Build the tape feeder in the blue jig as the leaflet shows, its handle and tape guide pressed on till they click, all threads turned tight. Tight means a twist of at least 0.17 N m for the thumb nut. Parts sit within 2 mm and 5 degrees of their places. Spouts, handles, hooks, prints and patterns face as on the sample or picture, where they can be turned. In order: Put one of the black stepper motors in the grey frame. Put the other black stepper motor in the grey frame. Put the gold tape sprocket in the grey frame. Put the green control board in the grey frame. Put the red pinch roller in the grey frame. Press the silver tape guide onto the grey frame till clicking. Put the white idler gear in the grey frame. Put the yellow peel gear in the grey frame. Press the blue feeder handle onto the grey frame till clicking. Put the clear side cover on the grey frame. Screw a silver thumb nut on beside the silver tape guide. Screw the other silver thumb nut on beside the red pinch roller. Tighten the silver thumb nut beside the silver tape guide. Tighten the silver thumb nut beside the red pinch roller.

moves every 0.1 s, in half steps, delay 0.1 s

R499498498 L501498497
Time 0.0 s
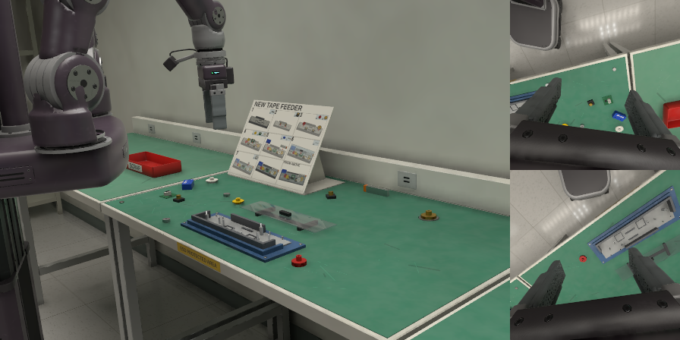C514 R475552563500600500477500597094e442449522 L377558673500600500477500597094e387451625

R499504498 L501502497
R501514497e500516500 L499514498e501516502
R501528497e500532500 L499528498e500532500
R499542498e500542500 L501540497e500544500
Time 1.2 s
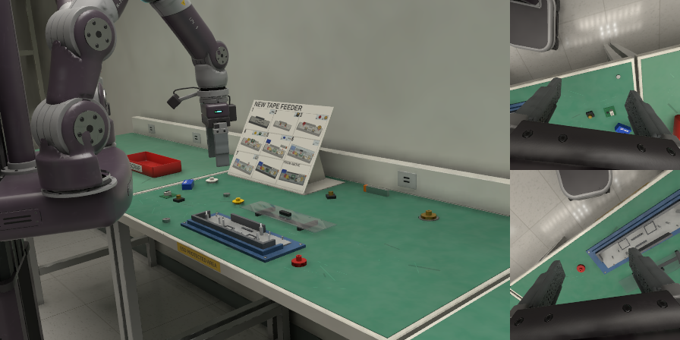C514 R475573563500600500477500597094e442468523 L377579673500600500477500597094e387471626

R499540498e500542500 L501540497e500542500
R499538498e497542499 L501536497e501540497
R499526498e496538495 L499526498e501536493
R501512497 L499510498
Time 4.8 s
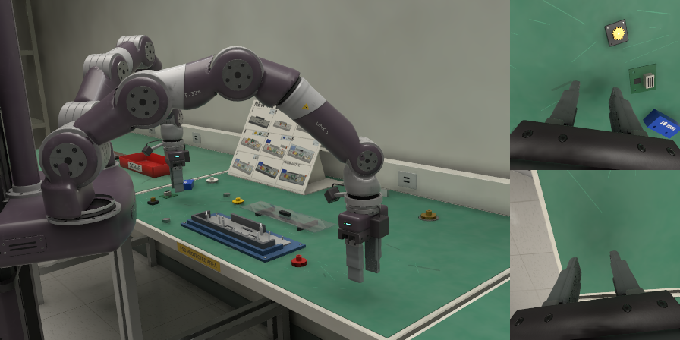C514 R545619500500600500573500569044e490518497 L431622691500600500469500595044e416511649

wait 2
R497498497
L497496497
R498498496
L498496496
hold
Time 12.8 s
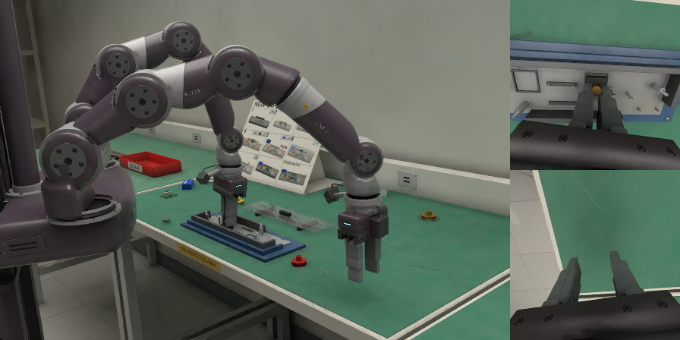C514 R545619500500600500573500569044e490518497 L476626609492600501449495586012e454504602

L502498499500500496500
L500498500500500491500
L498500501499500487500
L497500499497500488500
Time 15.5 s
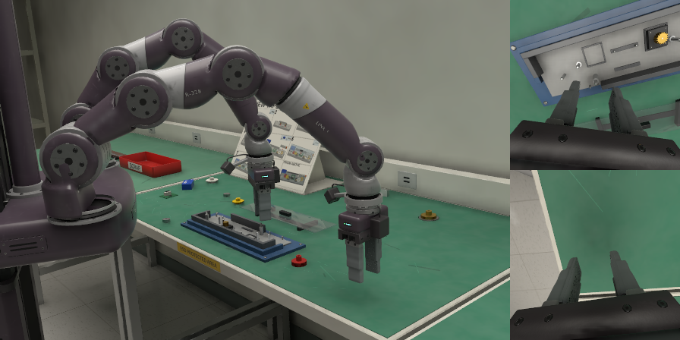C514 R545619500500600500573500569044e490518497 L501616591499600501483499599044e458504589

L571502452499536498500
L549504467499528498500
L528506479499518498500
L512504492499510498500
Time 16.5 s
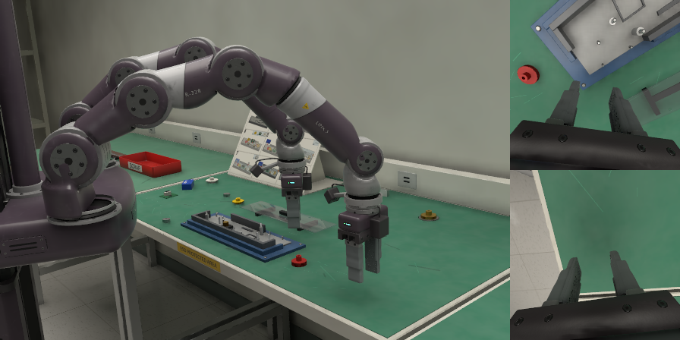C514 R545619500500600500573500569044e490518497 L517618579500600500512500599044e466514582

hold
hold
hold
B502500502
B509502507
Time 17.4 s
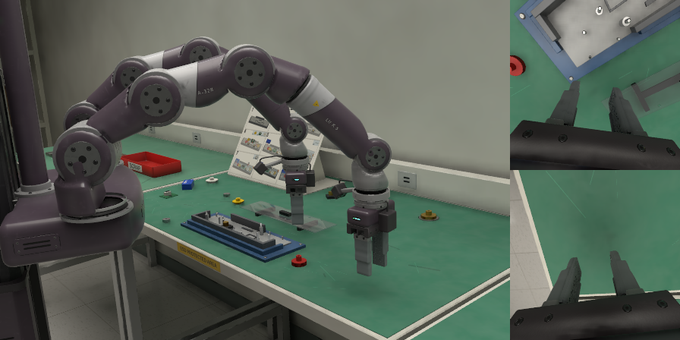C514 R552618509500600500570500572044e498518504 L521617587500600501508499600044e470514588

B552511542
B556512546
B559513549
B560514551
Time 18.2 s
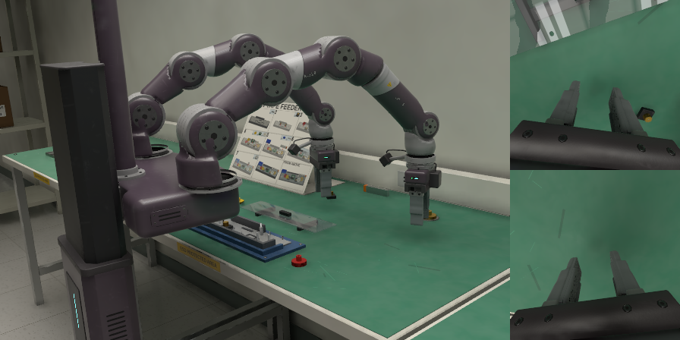C514 R594619576500600500549500587044e542518557 L544618644500600500481500598044e494514631

B545509537
B537507531
B528506524
B519504516
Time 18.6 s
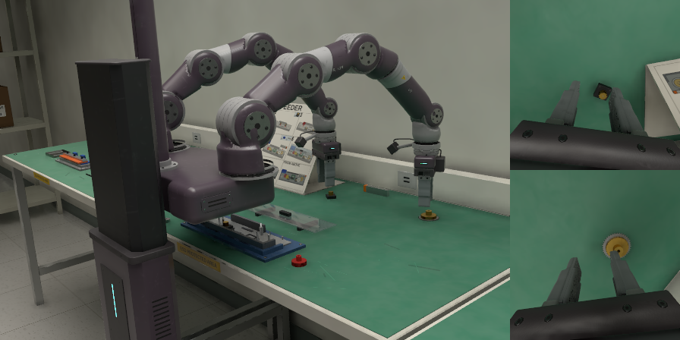C514 R606619607500600500539500592044e557517582 L549618669500600500470500596044e500514650

hold
hold
hold
hold
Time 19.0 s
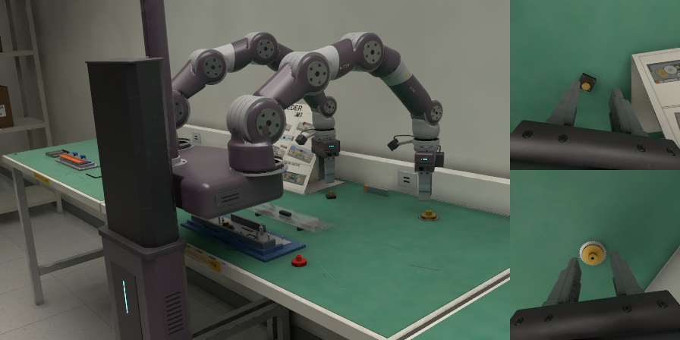C514 R608619615500600500536500593044e560517589 L549618676500600500468500595044e501514655

hold
hold
hold
hold
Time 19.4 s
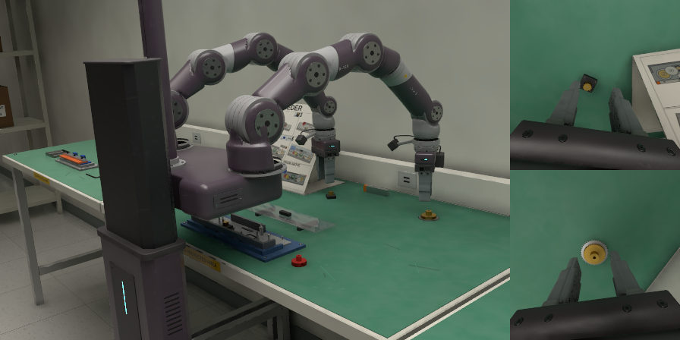C514 R608619615500600500536500593044e560518589 L549618675500600500468500595044e501514655

R502526495 L505526496500504500497
R506552493 L510552493500508500500
R509554491 L516554493500512500500
R509534491 L515534493499512498500
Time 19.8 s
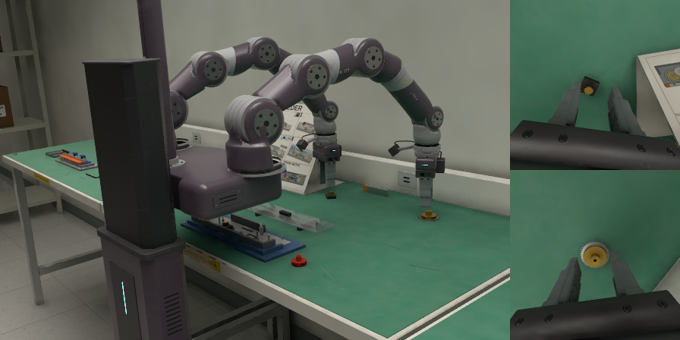C514 R609624614500600500536500593044e561522589 L550623674499600500470500596041e503519655

R504516494 L506516495
R498504496 L498506496
L497500499
hold
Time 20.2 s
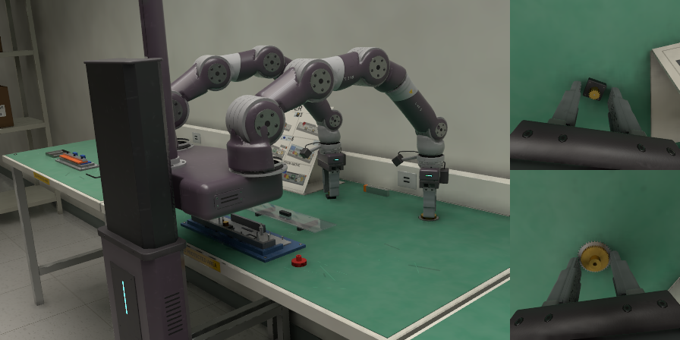C514 R610629613500600500536500593044e563526589 L553628673500600500476500597041e505523655

R498498501500500500460 L498498501502500499460
R498498501500500500460
R496498500500500500464 L497498499500500500500
hold
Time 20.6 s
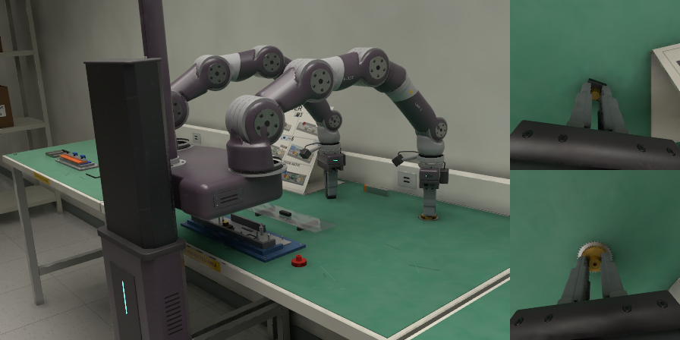C514 R610629613500600500536500593015e563526589 L553628673500600500476500597012e505523655

hold
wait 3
R497496499 L497496499
R497488499500502500500 L497486499500496500500
R497476499500504500500 L496472495500490500500
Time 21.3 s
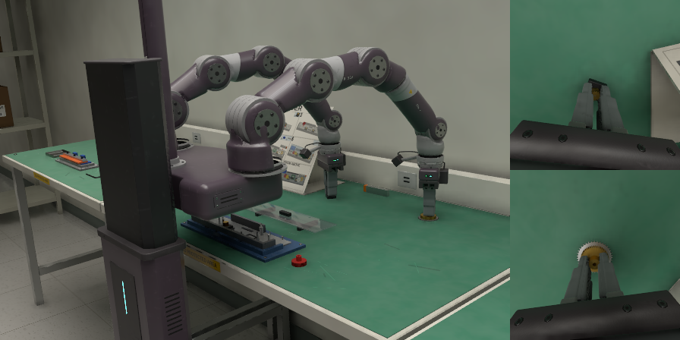C514 R610629613500600500536500593015e563526589 L553628673500600500476500597012e505523655

R488460492500506500500 L491456480500482500500
R474448486499508498500 L482448460500478500500
R452450471500510500500 L470456430500478500500
R436460461500510500500 L463470409500476500500
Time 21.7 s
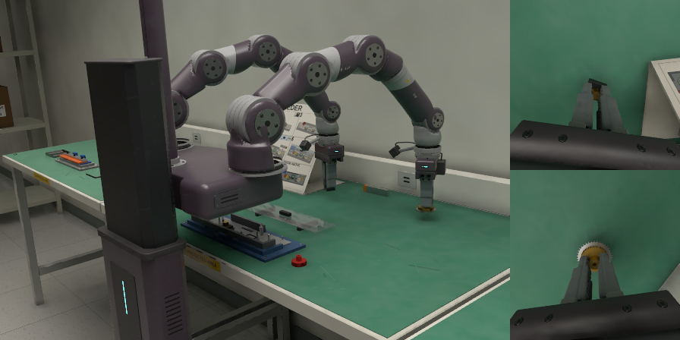C514 R607621611501600500541500591015e561519587 L550620667500600500463500593012e503516652

R426472454500510500500 L460482397500476500500
R424482453498510501500 L459488396498476501500
R430488457499510503500 L459492396498476501500
R440490464499510503500 L459492396498476501500
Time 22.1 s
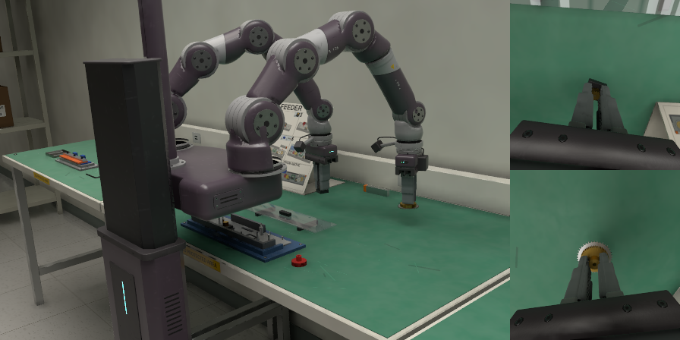C514 R592617602501600500547499588015e553505583 L542616646500600501447500585012e499506640

R454492472498508501500 L459492396498476501500
R468494482 L459492396498476501500
R483494492500502500500 L463492405498476501500
L468494420498478501500
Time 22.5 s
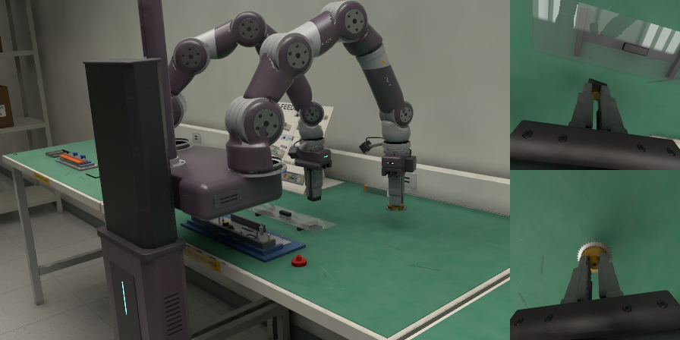C514 R584615597500600500551500586015e549500580 L535615627500600501435500576012e496500628

L478496442498482501500
L485496463500488500500
L492498482500494500500
hold
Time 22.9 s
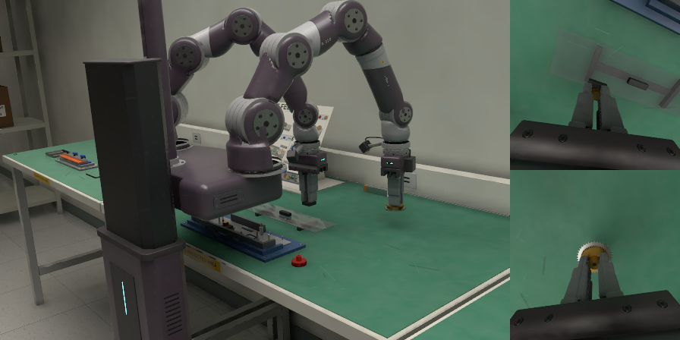C514 R584615597500600500552500586015e549499580 L530614615500600501425499567012e493498620

hold
hold
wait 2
R496496502
hold
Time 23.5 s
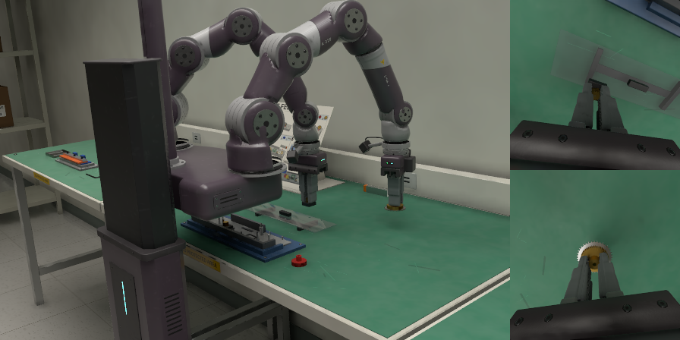C514 R584615597500600500552500586015e549499580 L530614614500600501425500566012e493498619

hold
hold
B497501500
B486502499
B472505498
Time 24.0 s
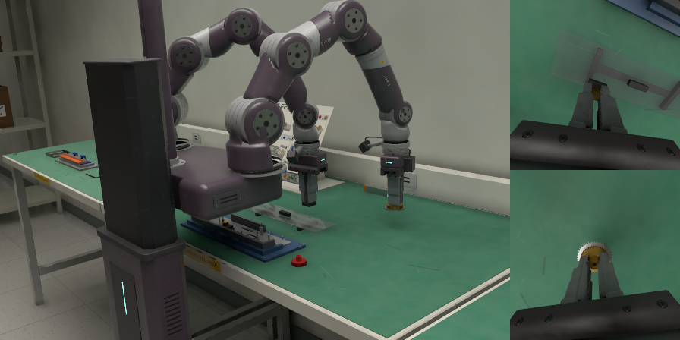C514 R583615597500600500552500586015e548499580 L530614614500600500425499566012e493498619

B458507498
B448509497
B442510497
B440510497
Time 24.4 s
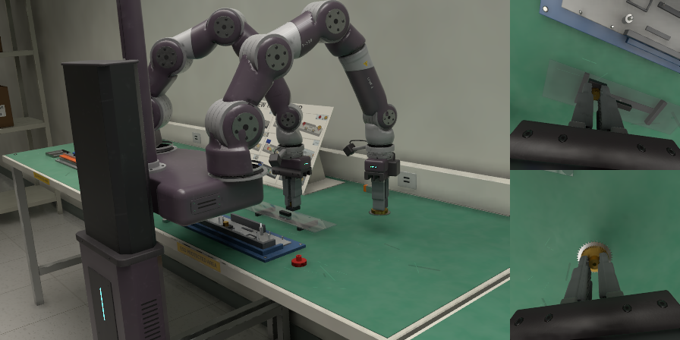C514 R569615588500600500552500585015e534499571 L516614605500600501425500566012e479498611

B443509497
B450508497
B461507497
B474505498
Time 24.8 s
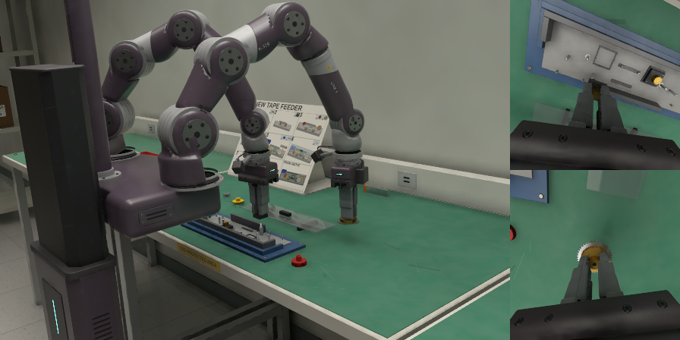C514 R548615575500600500553500585015e514500559 L495614593500600501426500567012e459498599

B488502499
L504502505498500501500
R504502505 L504502505
hold
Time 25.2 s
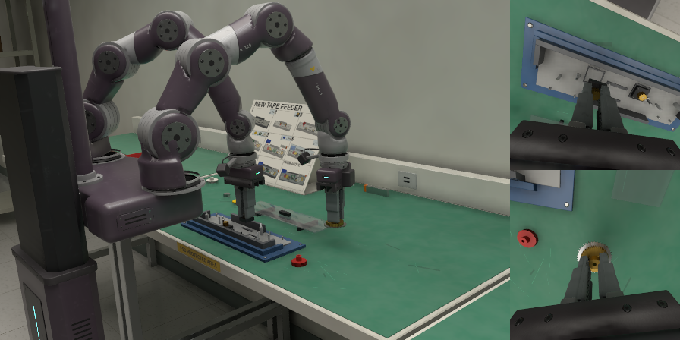C514 R542615571500600500553500585015e507500555 L488614589500600500426500567012e453499596

hold
hold
L495496498
hold
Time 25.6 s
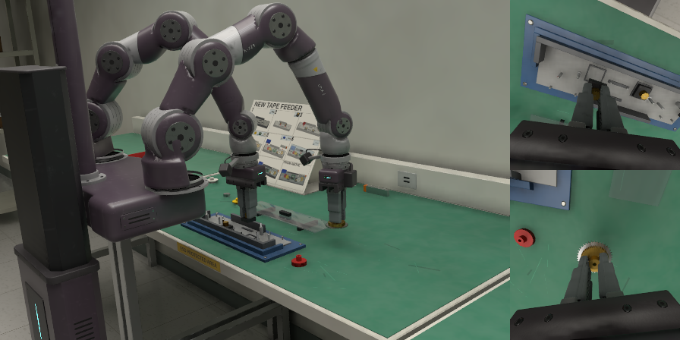C514 R542615572500600500553500585015e507499555 L489614589500600500426500567012e453498596

hold
hold
hold
L495510498
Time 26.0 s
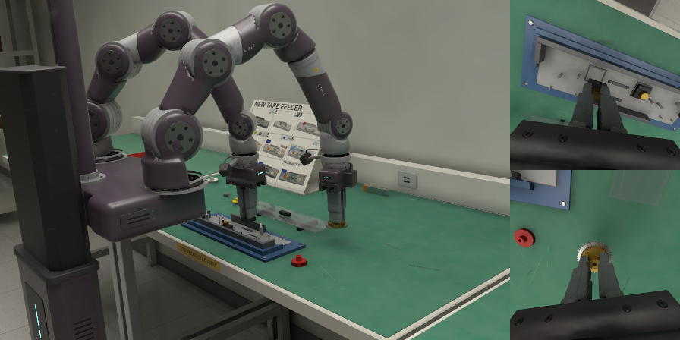C514 R543615572500600500553500585015e507499555 L489614589500600500426500567012e453498596

L493522494
L493524494
L494520496
L495520498500502504500
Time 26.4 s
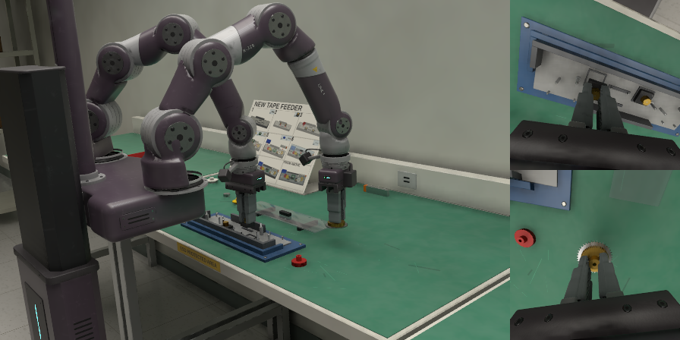C514 R542615572500600500553500585015e507499555 L488618589500600500426500567012e454501595

L496524500500502509500
L498520501501500511500
L498516501502500510500
L498508501501500506500
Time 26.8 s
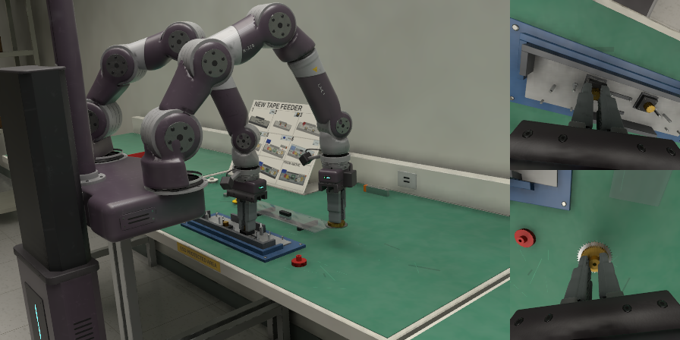C514 R542615572500600500553500585015e507499555 L488623588494600500427495568012e458505595

L497504499
L498502501
L500500500
L502498499
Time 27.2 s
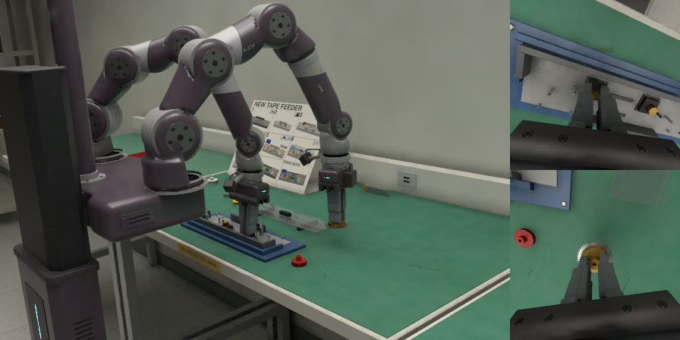C514 R542615572500600500553500585015e507499555 L488625588491600501427493568012e459507594

L502498499
L500500500499500494500
L500500500499500489500
L496500500499500487500
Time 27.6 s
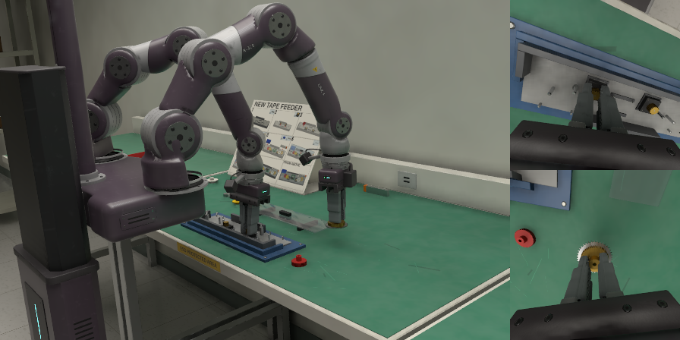C514 R542615572500600500553500585015e507499555 L489625588493600501427494568012e459508594

L496500500499500489500
L494500501499500494500
hold
hold
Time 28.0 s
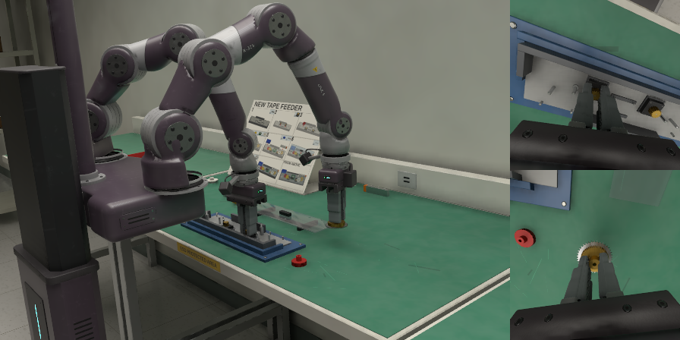C514 R542615572500600500553500585015e507499555 L489625588500600500427500568012e458506594

hold
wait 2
L494500501
hold
hold
